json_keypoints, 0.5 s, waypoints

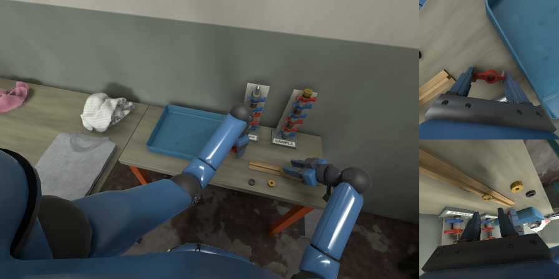R 511 -203 73, 43 56 -71, -79 61 0, 39. L 575 20 23, 0 0 -100, 74 68 0, 67. Base. Camera 100 17 756, 56 13 -82, 23 -97 0
{"right": {"points": [459.7, -270.3, 157.7, 534.4, -220.7, 72.7, 487.9, -185.0, 72.9]}, "left": {"points": [575.2, 19.5, 142.9, 607.2, 49.1, 22.9, 542.7, -10.0, 23.0]}, "base": [0.0, 0.0, 0.000]}

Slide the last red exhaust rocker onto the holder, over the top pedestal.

{"right": {"points": [459.7, -270.5, 157.7, 534.3, -220.9, 72.7, 487.8, -185.2, 72.9]}, "left": {"points": [585.0, -12.7, 134.9, 609.4, 31.8, 14.9, 559.7, -56.7, 14.9]}}
